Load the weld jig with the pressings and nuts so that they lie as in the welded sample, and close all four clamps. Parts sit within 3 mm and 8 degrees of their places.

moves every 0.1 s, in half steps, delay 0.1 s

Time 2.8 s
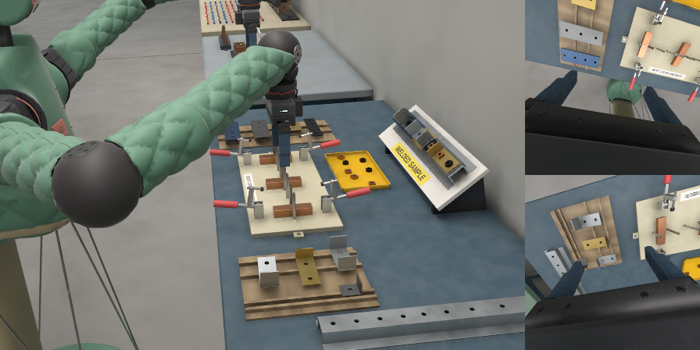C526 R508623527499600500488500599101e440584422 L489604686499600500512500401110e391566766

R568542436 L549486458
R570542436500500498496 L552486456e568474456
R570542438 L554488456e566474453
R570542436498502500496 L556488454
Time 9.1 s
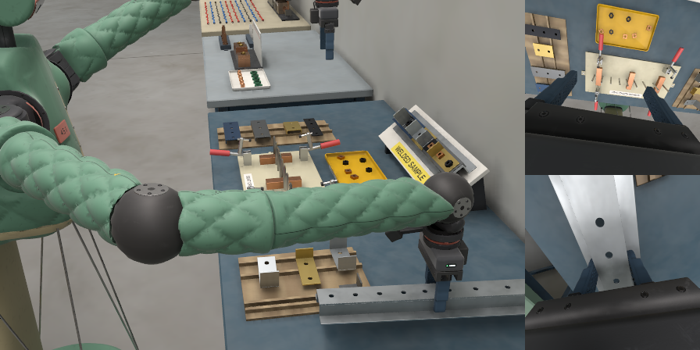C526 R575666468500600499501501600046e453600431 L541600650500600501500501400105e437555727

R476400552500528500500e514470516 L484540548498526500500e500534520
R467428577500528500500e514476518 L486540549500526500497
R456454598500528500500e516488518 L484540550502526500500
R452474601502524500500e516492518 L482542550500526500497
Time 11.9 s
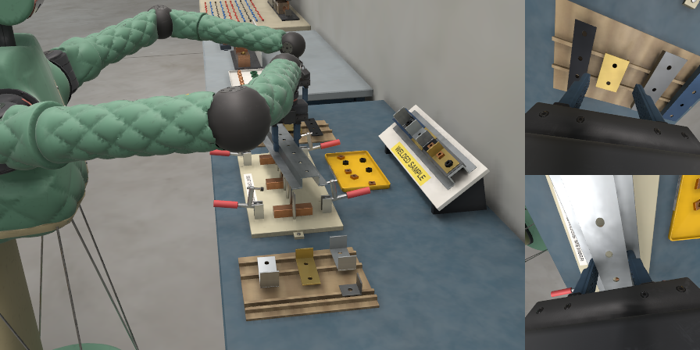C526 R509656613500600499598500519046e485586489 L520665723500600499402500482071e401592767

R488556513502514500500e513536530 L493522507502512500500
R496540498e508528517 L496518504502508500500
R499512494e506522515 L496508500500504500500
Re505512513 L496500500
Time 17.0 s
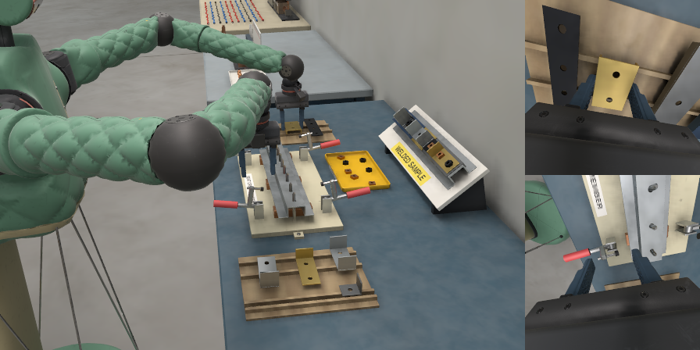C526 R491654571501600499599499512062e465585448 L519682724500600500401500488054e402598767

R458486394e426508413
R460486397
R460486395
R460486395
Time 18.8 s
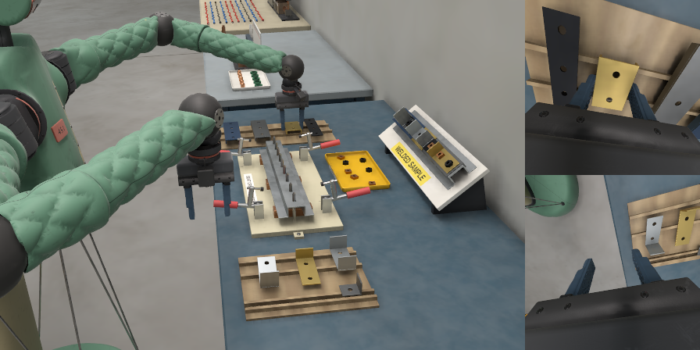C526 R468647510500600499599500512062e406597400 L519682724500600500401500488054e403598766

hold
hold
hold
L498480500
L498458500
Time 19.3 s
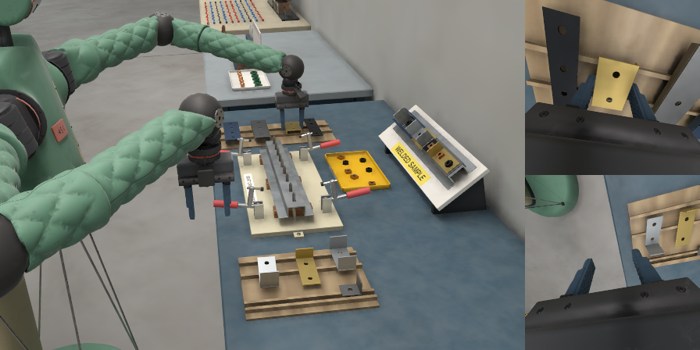C526 R468647510500600499599500512062e406597400 L519682724500600500401500488054e403598767

L498428498
L497408490
L496402467e511468491
L492414445e520466486
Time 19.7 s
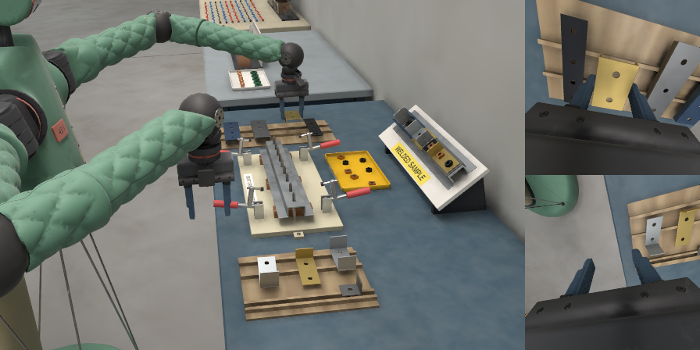C526 R468647510500600499599500512062e406597400 L519669723500600500401500488054e401595767

L492440418e530476481
L490466398e543486475
L489486392e550492472
L489494392e552494470
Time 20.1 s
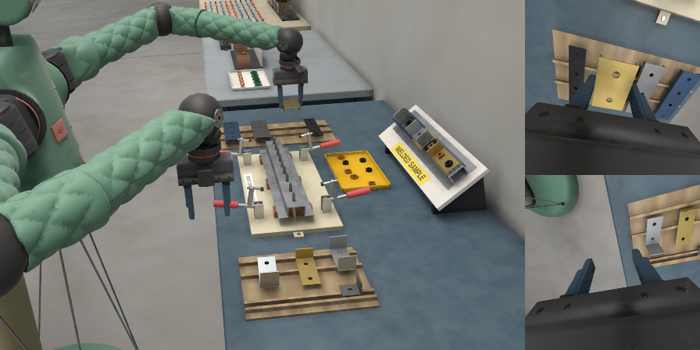C526 R468647510500600499599500512062e406597400 L517656704500600501401500488054e407589763

L487496392e552492468
L486496394e555492464
L487496390e559494461
L487496390e561494457
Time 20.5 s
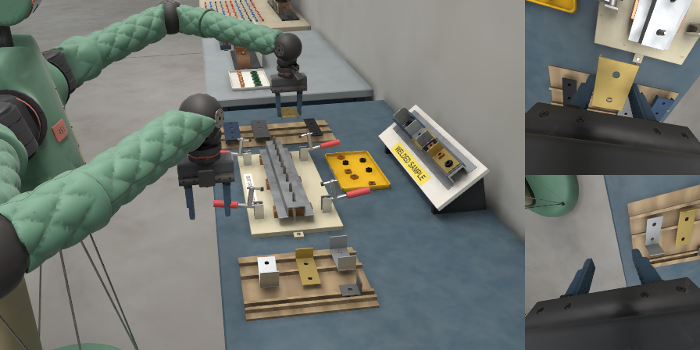C526 R468647510500600499599500512062e406597400 L515656680500600501401500488054e417586757

L487498392e562492453
L489498392e560494453
L489496392e563492447
L486496394e563498445
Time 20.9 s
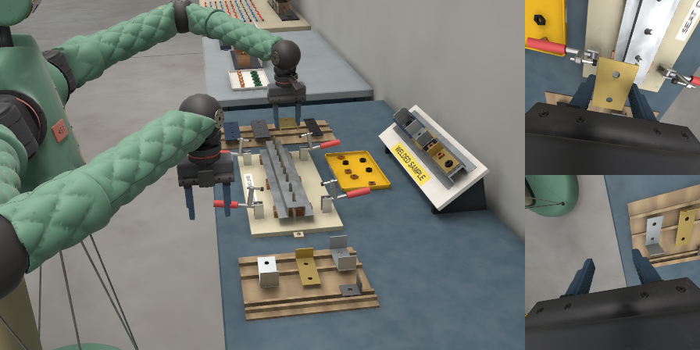C526 R468647510500600499599500512062e406597400 L513656656500600501401500488054e429584747

L487496392e563498441
L486496394e564496435
L486498394e562496433
L486500394e563500429
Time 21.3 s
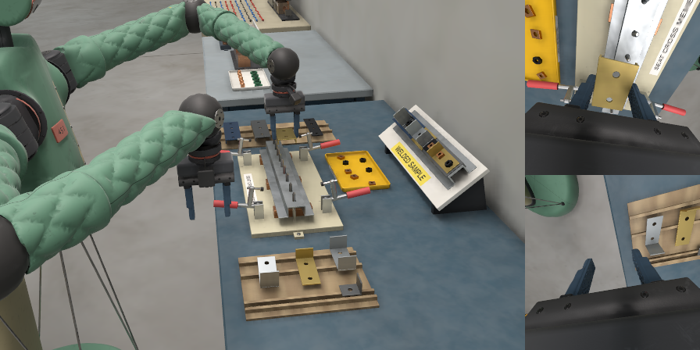C526 R468647510500600499599500512062e406597400 L510656633500600501401500488054e441582734

L489514404e559508430
L491526422e549518441
L493536459e533524462
L495534487e516522486
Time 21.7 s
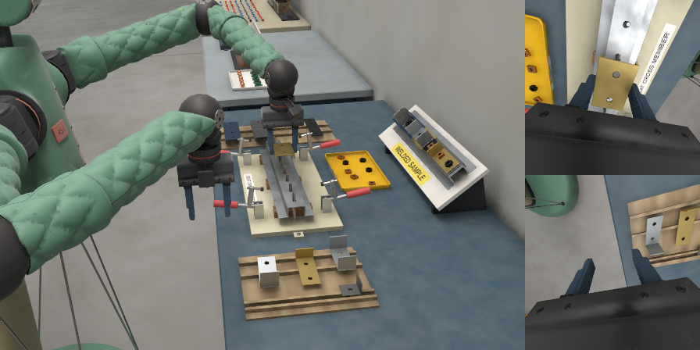C526 R468647509500600499599500512062e407597400 L509661614500600501401500488054e450583723

L498520504
hold
hold
hold
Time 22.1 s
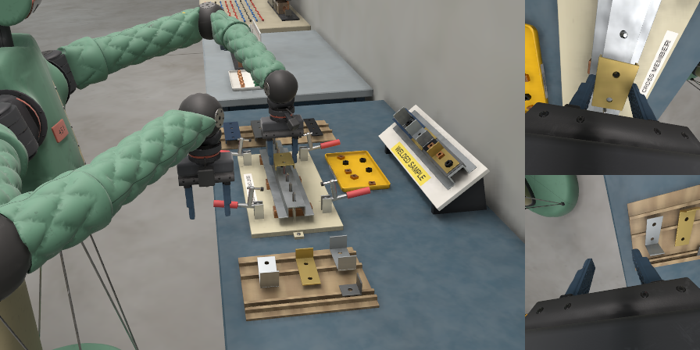C526 R468647510500600499599500512062e406597400 L508665613500600500401500488054e451585723

hold
hold
L498498504
L497498508
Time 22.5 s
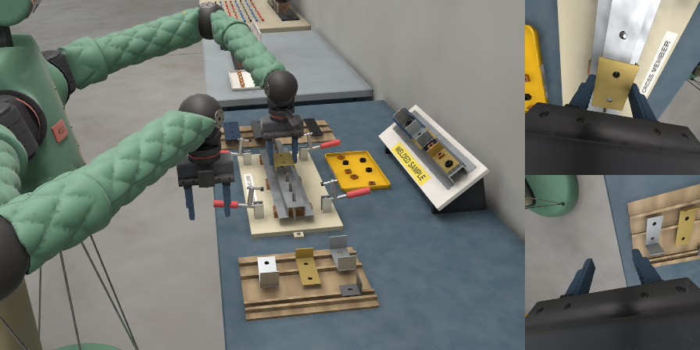C526 R468647510500600499599500512062e406597400 L508665613500600500401500488054e451585723

L497498508
hold
L496496502
hold
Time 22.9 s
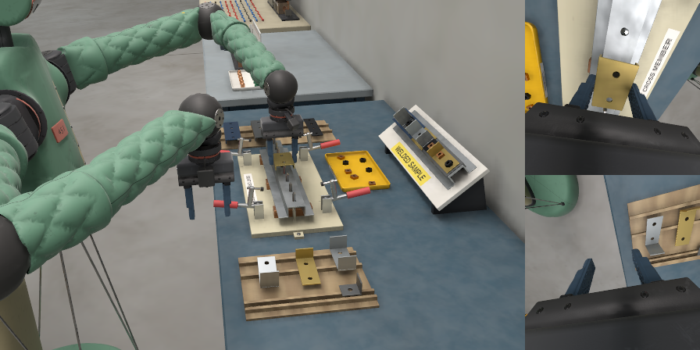C526 R468647510500600499599500512062e406597400 L508665614500600500401500488054e450585724

hold
L498502500
L500510500498500500500
L500516500
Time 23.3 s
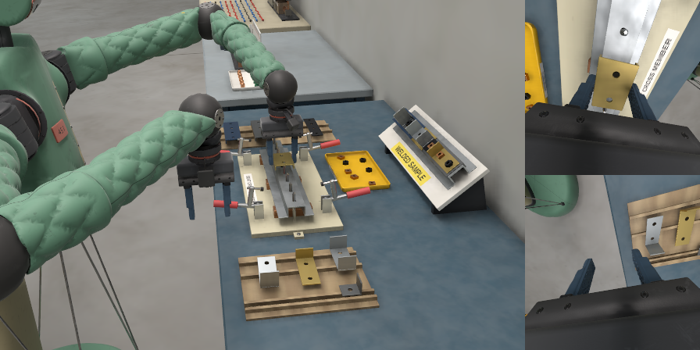C526 R468647510500600499599500512062e406597400 L508666614500600500401500488054e450585724

L498520502
L498520502
L498522502500500500512
L498516500
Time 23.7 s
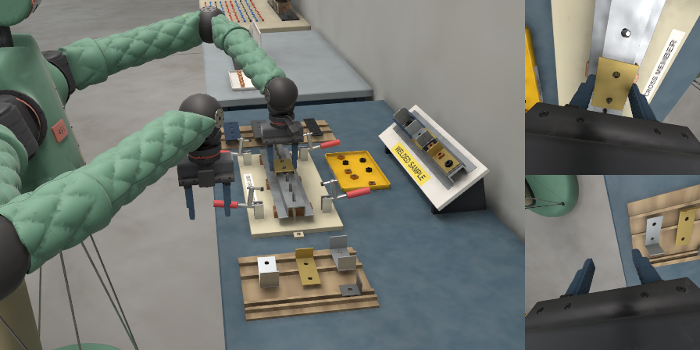C526 R468647510500600499599500512062e406597400 L509671614500600500401500488054e451589724

hold
hold
hold
hold
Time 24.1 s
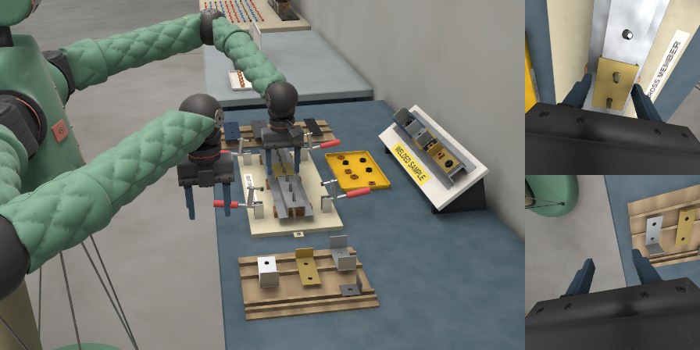C526 R468647510500600499599500512062e406597400 L508673614500600500401500488066e451590723

L498480502e503490494
L498460504
L495436511
L487424525
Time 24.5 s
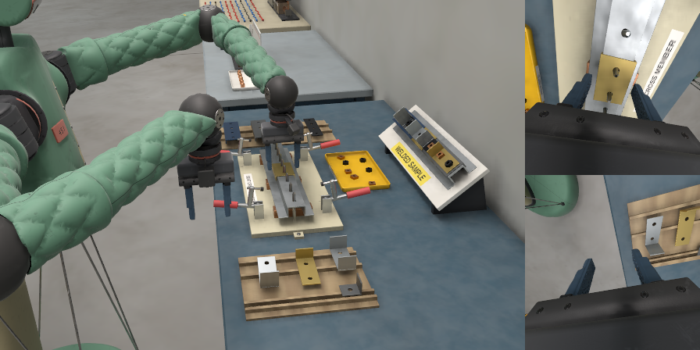C526 R468647510500600499599500512062e406597400 L508667614500600500401500488066e451587724

L473438555e465476538
L464464584e446488562
L458486598e437504573
L458494602500500500503e435510569
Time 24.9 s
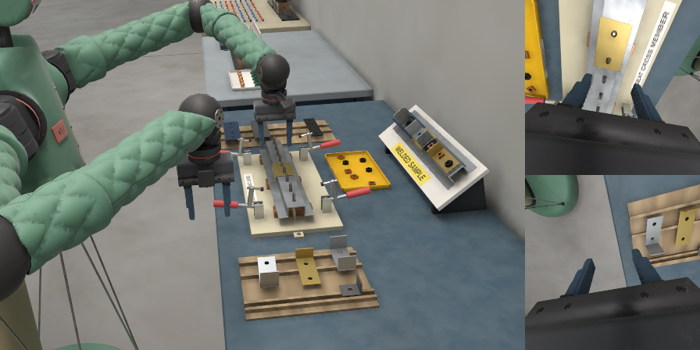C526 R468647510500600499599500512062e406597400 L502657630500600499401500488066e438582738

L457496604e429512570
L456498601e428512564
L456498598
L458498598
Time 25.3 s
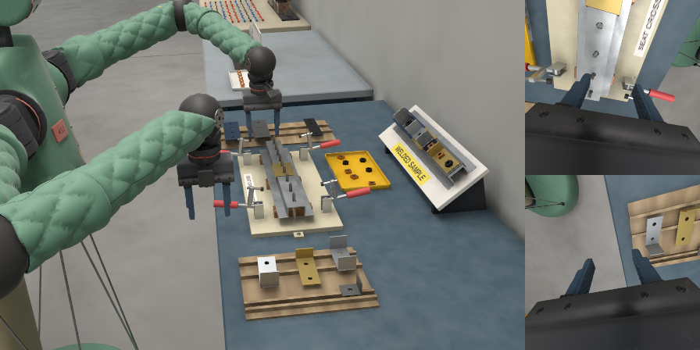C526 R468647510500600500599500512062e406597400 L493657652500600499401500488069e420584754

L460498600e421518555
L458498602e417514551
L458498602e414516548
L456498600e412524546
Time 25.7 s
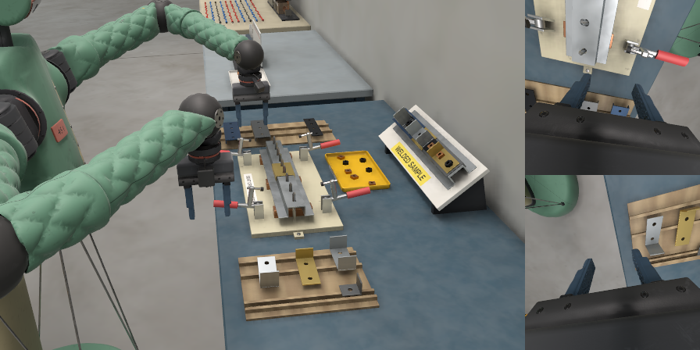C526 R468647510500600499599500512062e406597400 L484657673500600499401500488069e400587767

L456498601e410526542
L458498602e411520536
L458498600e414522530
L458498600e414524526
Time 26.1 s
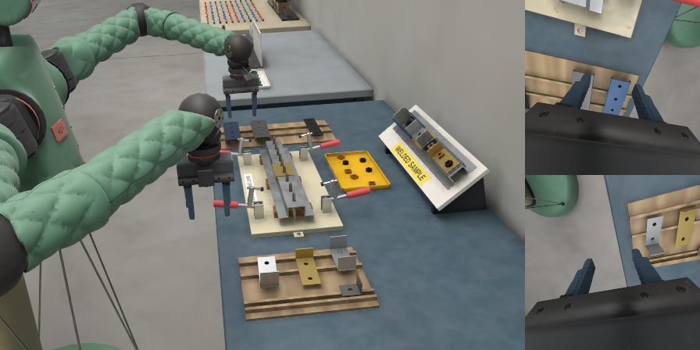C526 R468647510500600499599500512062e406597400 L477657692500600499401500488069e384591774

L456504600
L459512594
L469534575
L478554554
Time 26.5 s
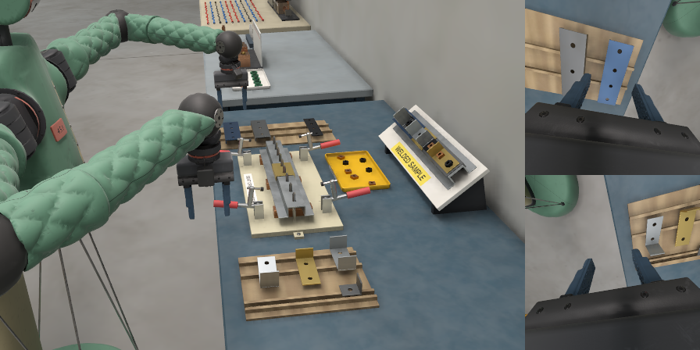C526 R468647510500600499599500512062e406597400 L468659713500600499401500488069e363597779

L487556527
L495542507
L498520498
hold
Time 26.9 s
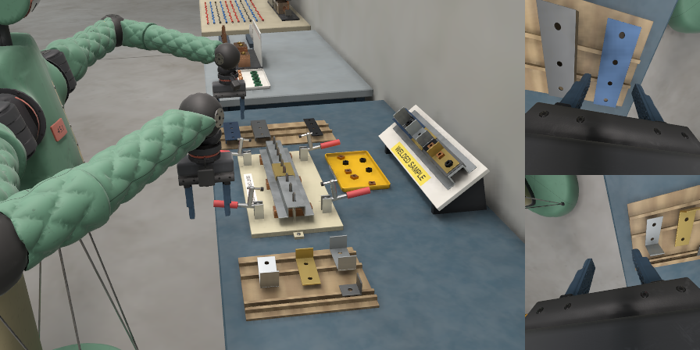C526 R468647510500600499599500512062e407597400 L466670718500600499401500488069e357601780

L498496500
hold
hold
hold
L498498496
